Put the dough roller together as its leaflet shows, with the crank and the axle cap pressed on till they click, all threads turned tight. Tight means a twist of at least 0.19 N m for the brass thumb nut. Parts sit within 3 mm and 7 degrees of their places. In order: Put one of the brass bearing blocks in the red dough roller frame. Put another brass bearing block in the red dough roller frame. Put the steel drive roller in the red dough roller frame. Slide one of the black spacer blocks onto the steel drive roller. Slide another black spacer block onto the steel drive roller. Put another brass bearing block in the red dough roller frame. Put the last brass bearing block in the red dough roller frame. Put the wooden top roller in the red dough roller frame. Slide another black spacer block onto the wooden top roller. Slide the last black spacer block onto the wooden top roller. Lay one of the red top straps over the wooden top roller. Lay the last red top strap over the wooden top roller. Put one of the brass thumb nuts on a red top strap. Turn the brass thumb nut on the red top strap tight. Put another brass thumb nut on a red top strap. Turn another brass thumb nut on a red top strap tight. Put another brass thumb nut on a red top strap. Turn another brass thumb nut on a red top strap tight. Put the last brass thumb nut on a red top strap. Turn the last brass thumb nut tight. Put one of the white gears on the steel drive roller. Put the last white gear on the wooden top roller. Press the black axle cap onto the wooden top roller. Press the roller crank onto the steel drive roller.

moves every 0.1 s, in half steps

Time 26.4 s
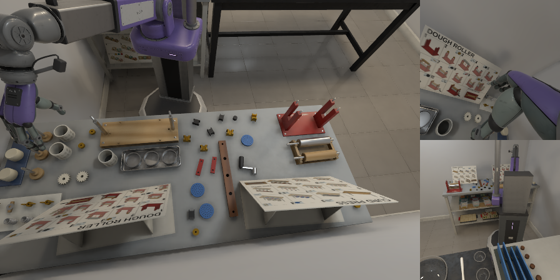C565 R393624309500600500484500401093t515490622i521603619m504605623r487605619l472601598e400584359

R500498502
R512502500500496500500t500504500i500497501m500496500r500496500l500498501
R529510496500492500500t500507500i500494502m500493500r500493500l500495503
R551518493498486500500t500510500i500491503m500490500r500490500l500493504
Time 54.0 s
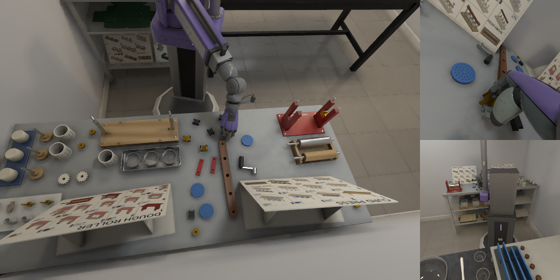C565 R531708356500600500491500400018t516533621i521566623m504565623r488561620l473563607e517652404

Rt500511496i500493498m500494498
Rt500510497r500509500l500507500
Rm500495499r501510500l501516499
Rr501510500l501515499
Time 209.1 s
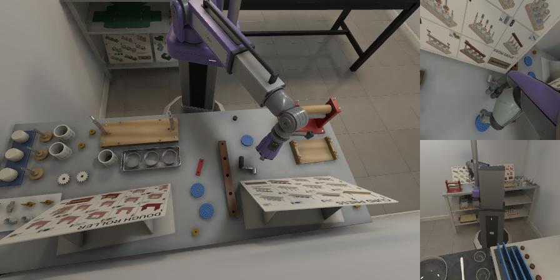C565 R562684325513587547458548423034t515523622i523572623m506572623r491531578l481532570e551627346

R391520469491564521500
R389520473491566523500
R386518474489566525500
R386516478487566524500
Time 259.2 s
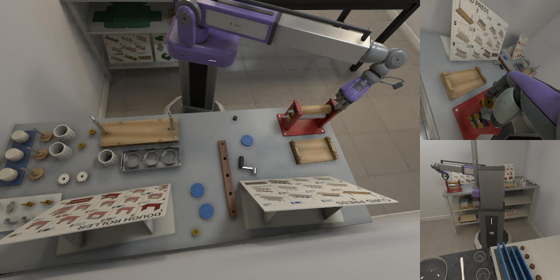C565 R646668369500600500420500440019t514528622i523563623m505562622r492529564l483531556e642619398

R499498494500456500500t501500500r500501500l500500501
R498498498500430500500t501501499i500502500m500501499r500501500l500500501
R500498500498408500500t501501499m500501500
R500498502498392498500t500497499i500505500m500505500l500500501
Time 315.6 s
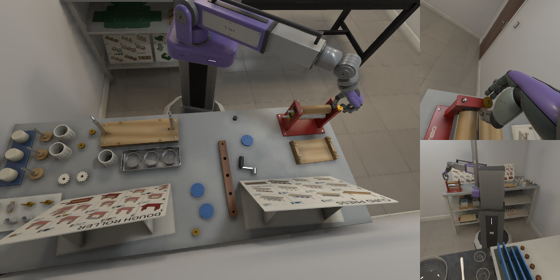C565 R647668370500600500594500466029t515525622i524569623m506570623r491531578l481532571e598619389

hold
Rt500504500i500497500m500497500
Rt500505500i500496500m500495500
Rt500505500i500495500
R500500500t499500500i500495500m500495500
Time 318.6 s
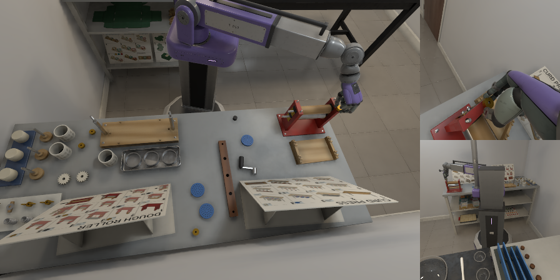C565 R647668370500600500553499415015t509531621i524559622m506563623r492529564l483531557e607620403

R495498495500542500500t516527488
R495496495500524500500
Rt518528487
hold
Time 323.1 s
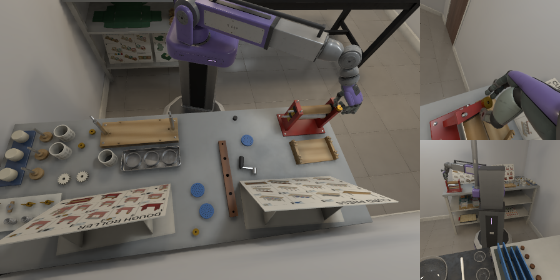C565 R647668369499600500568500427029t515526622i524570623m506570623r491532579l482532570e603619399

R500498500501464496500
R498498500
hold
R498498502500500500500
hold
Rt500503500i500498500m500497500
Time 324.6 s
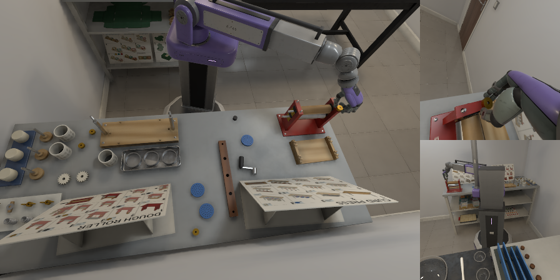C565 R647668370500600500579499439021t515527622i524560622m506564623r491532579l482532570e600619396

Rt501514496i499495499m500492498r500499496l501500497
Rt501516495i499494498m500492497l502499496
Rt502517494i499492498m500491496r500499496l502499496
Rt502520493i498490498m499490496r500499496l502499496
Rt502521492i498490497m499489495r500499496l501499496
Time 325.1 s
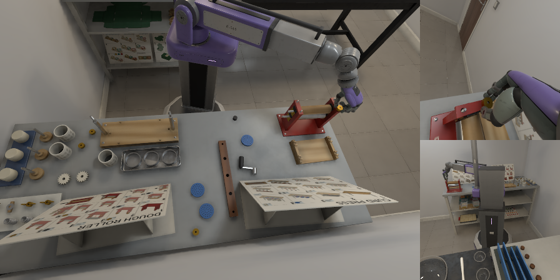C565 R647668370500600500579499439017t515529622i524560622m506562623r491530574l483531565e600619396

Rr500499496l501499496
Rr500499496l501499496
R498498500500504500500r500499496
R498498500500522500500m500490496r500499496l500500498
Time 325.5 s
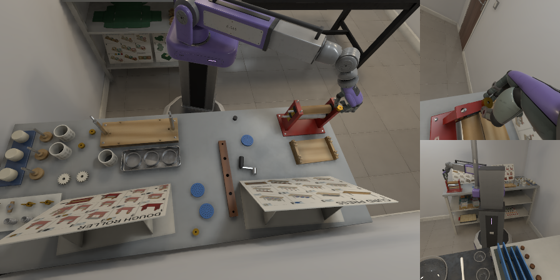C565 R647668370500600500578500438016t515530622i524560622m506562623r492529570l484530560e600620396

R498498500500538500500r500499496l500501499
R498498500500530500500
Rm500489495r500500496l500501499
Rt506522492i497490497m499488495l500501499
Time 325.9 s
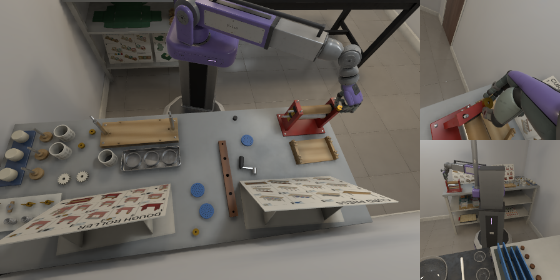C565 R647668370500600500566500425016t512530622i524559622m506562623r492528567l483530558e603619400

Rt507524490i497488497m499486494r500500497
Rt508527488i497487496m499485493r500500497
R496498497500512500500t508528487i497486495
R496498497500532500500r500501498
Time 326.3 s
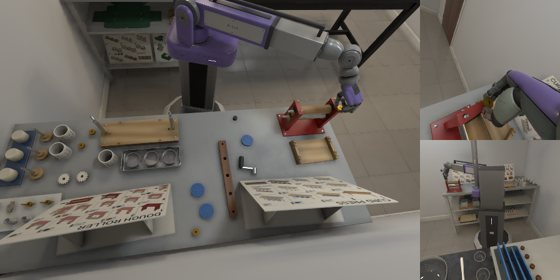C565 R647668370500600500564500423015t512530622i524559622m506562623r492528565l483531556e603619400

R496498497500536500500m499484493
R496498497500522500500
Rt512528488
hold
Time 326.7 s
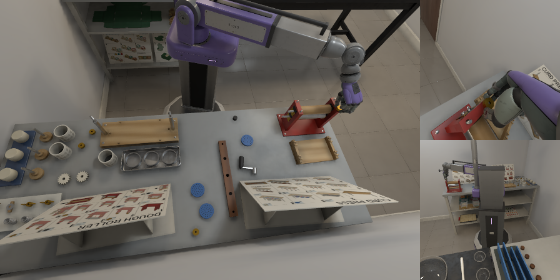C565 R647668370500600500551500414015t509531621i524558622m504562623r492529564l483531556e606619403

Rt514528488
R494498497500504500500
R494498497500522500500
R495498495500538500500t515529487m501484492
R495498495500532500500
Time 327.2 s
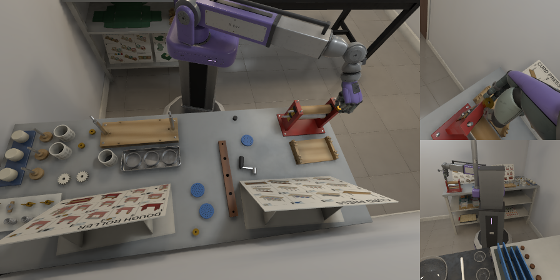C565 R647668370501600500539499408015t509530621i524559622m505561623r492529564l483531556e609619404

R496498497500516500500t516529487i497485495
hold
R498498500
Rt517529487
Rt509515495i498492498m499492497r500500499
Rt499500500i499500500m500499500r500500499l499500500
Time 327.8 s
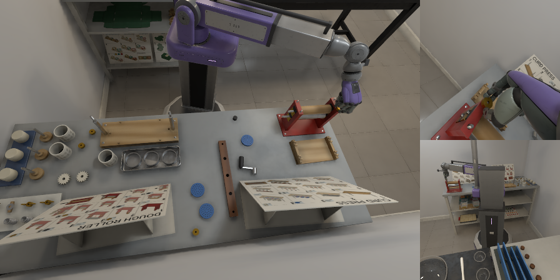C565 R647668369501600500533499406016t509530621i524560622m507562623r492529564l483531556e610619405

Rt500499500i500501500m500501500r499500500l499500500
Rr499500500l501500500
Rt502500500i500501500m500501500r501500500l501500500
Rt501499500i500501500r501500500
Rt502495500i500505500m500505500r500500501l500500501
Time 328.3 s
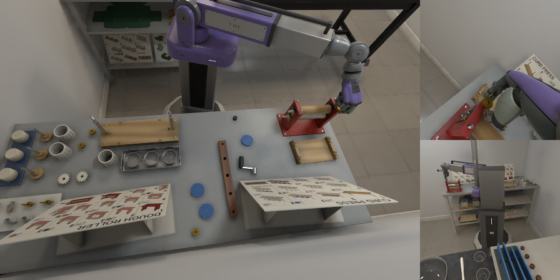C565 R647668369500600500533499406020t508528621i524562623m507563623r493529564l483531556e610619405

Rt505494500i500508500m500506500r499500505l500499505
Rt507496500r499501509l500500509
Rt506499500i499503500l500501510
Rt502502500r500502506
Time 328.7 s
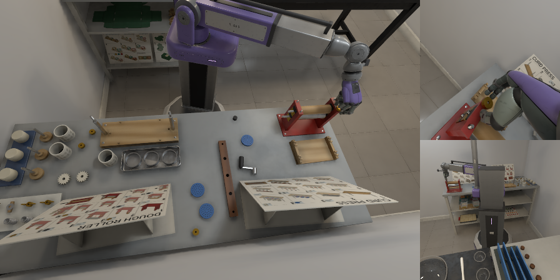C565 R647668369500600500533499406031t515523621i524569623m507569623r492530573l482531564e611619405

Rm499500500r500501503l500501506
Rr500501503
hold
Rl500501502
R498498500500496500500
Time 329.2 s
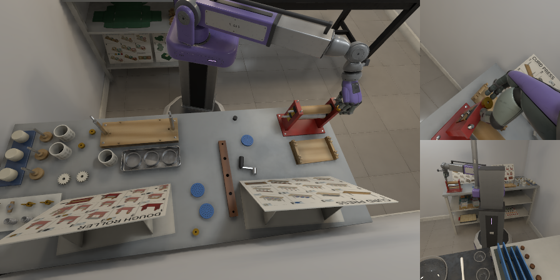C565 R647668369500600500533499406030t515525621i524569623m506569623r492531578l482532570e610619405

R500498502500480500500
R500498502500462500500
R498498502500442500500
R498498502500430500500t500501501
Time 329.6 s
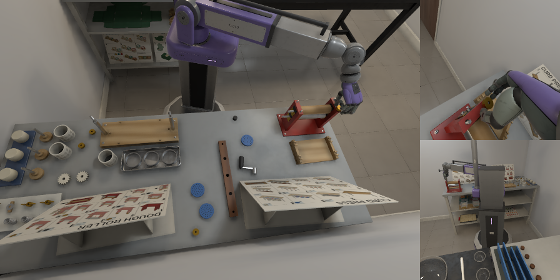C565 R647668370500600500555500417029t515525621i524569623m506569623r492531578l482532570e606619402

R498498502500434500500
R498496500500448498500
R498496500500470498500
hold
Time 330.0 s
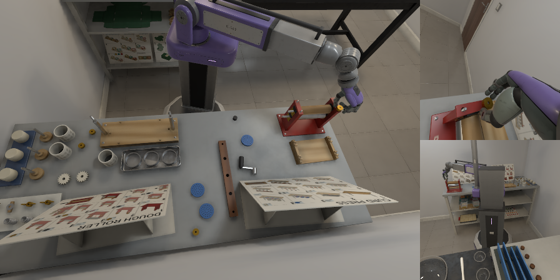C565 R647668370500600499582500443029t515526622i524569623m506569623r492531578l482532570e600619396

hold
hold
Rt500505500m500496500
R498500500t500506500i500498501m500494500
Rt500506500m500494500
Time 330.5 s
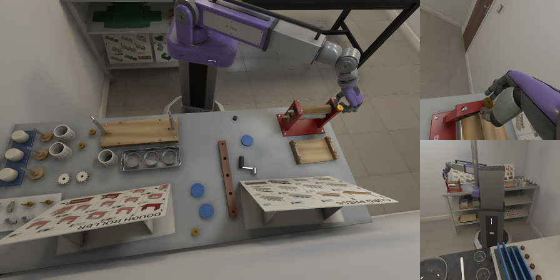C565 R647668370500600499582500443024t515528623i524569623m506566623r492531578l482532570e600619396

Rt500501499i500496500m500494500
Ri500493499m500499499
Ri500492499
hold
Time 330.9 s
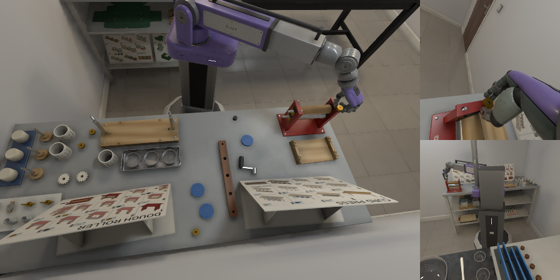C565 R647668370500600499582500443021t515528622i524563623m506564623r492531578l482532570e600620396

Rt500501500
Rt500509498m500496499
Rt503526490i498490497m499488495r500499496l501500497
Rt505539480i497481494m499480491l501499496
Rt506541477i496479492m499479489r500499496l502499496
R498498500t506541477i496479492m499477489r500499496l502499496
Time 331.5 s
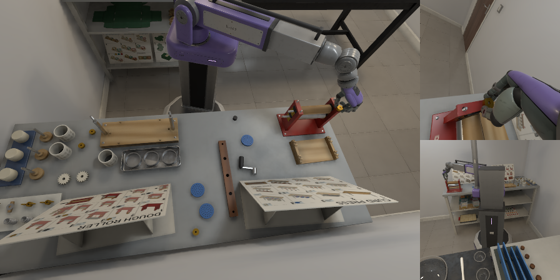C565 R647668370500600500582499443015t514531622i520559622m505562622r492530574l483531566e600620396

Rt506541476r500499496l501500496
Ri501477491r500499496l501499496
Rr500499496l501499496
Rr500499496l501500496
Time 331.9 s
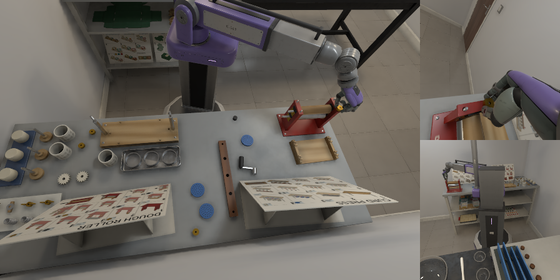C565 R647668370500600499582499443014t514531622i523558622m504562623r492529570l484530560e600620396

R496498497500504500500i498479492m501477488r500499496
R496498497500524500500r500499496
R497498495500542500500r500500496l500500498
R495498495500534500500
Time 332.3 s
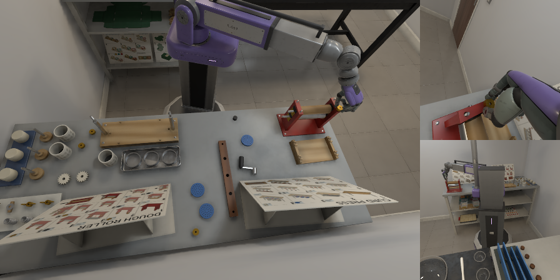C565 R648668371500600500571499430015t510530621i519558622m506563623r492528566l484531557e602620399

R493498493500516500500
Rt512542476m498476487r500500497
hold
hold
R493498493500524500500t514542476
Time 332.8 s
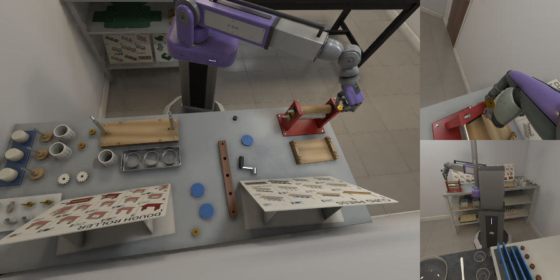C565 R648668371501600500568499427015t509530621i519558622m508563623r492528564l483531556e603620400

R493498493500542500500
R491498493500534502500t515542475m497475486
hold
Rt519543475i501482493
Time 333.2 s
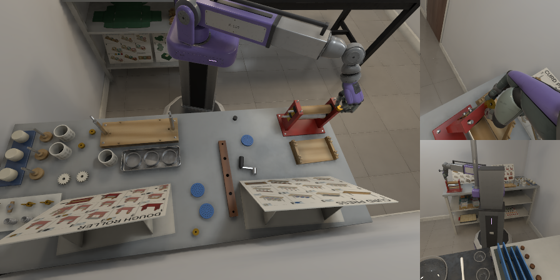C565 R648668371501600500554500416015t506530621i519556621m506563623r492528564l483531556e606619403

hold
hold
R493498495500524500500
R495498493500542500500
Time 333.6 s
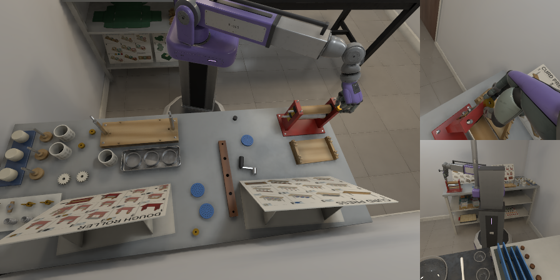C565 R647668370501600500550500413014t509531621i523557622m505563623r492528564l483531556e607619403

R495498493500534500500
Rt519542475i497483494
hold
Rt521542474i496485494
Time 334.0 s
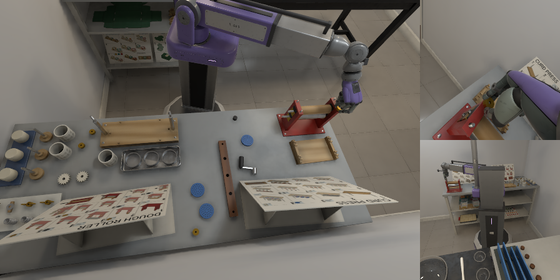C565 R647668370501600500538500407012t508531621i525555621m505563623r492528564l483531556e610619405

hold
R495498495500516500500
R493498495500536500500
R491498493500538502500t512539476i498485494m500473485
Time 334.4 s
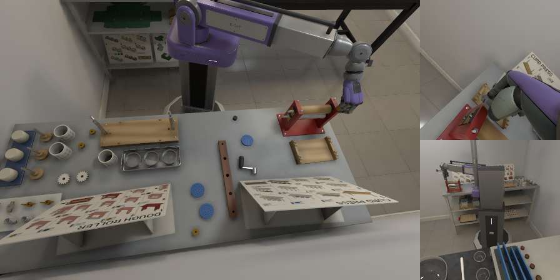C565 R648669369501600500524500403000t528550614i521555621m505559622r492528564l483531556e613619405

R488496498500522502500t495524485i498481491m500476488
Rt492519488i497480491r499501499
Rt491519489i496480491m499481490
R493496509500502500500t492518488m499480489
Rt492519487i496479490
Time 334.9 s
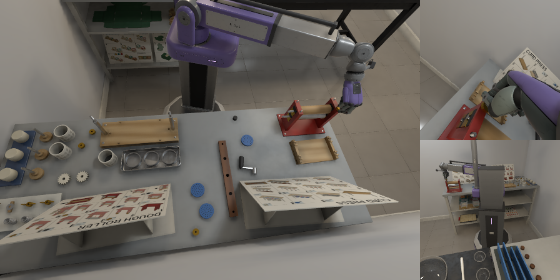C565 R647668368501600499518499402000t531555613i522554621m506556622r492529564l483531556e614619405

Rt491520487i496478490m499479488
R494498511m499478488
R497496504500500500500
Rt492519485i495479490
Ri495480491
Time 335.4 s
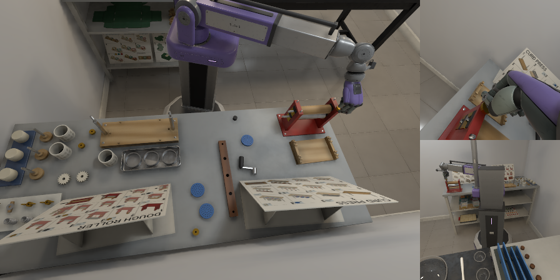C565 R648668367501600499518499402000t532555614i523553621m506553622r492529564l483531556e615619405

Rt492519484i494481491
Rt492519483i492482491m498479487
R497496508t494517486i492485493m499482489r500500499l500500502
R497492510t491503496i493500500m500495496r500500503l501499504
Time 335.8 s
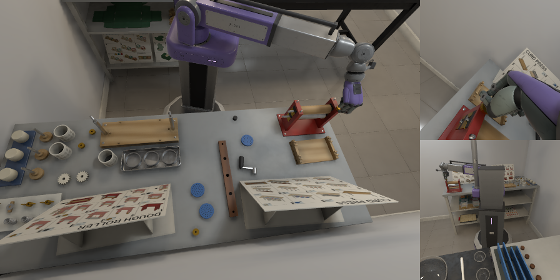C565 R648668367501600499518499402000t536552613i527550620m506553622r492529564l483531556e615619405

R497486510t488479505i494512503m500512500r500501507l500500508
R497480508t489467506i496520504m500514500r499502512l499502512
R497478504i498514503m500517501l499502510
R498480502t490482503i499509501m500511501
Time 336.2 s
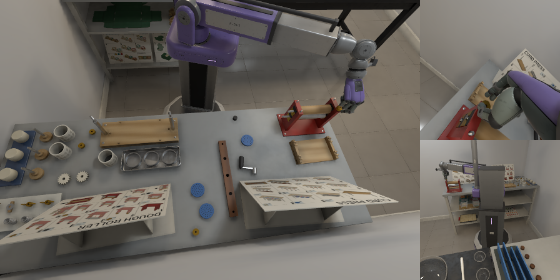C565 R647665368501600499518499402028t525525618i522567623m506568623r491530576l482531568e615617405

R498480500t492495501i500508500m500505500r500501502
R498478500t495501501i501506500l500501502
R498482500t497502501m500499500
Rt498501501i501500500
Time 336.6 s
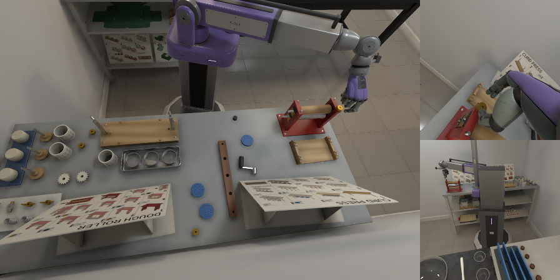C565 R647661368501600499518499402037t517521620i522574624m506573623r491532578l482532570e615614405

Rt498501501i501499500
R498498500t499501501
Ri501499500
R496498497t500500501i501500500m500501500
R490494483500502498500t499500501i501500499
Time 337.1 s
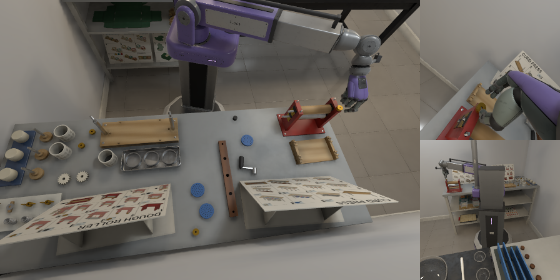C565 R647661368501600499518499402036t516522621i523573624m506573623r491532579l482532570e615613405

R483490463500506498500
R474484442498510498500
R466480425499514496500
R454476409499516494500
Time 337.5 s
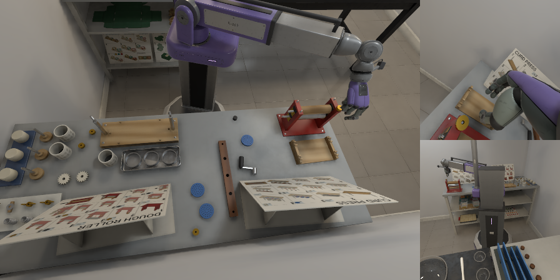C565 R642658355503600499510499401036t515522622i524573623m506573623r491532579l482532570e612611397

R442472393499518494500
R433470386497520495500
R427468383497520495500
R423468387497520494500
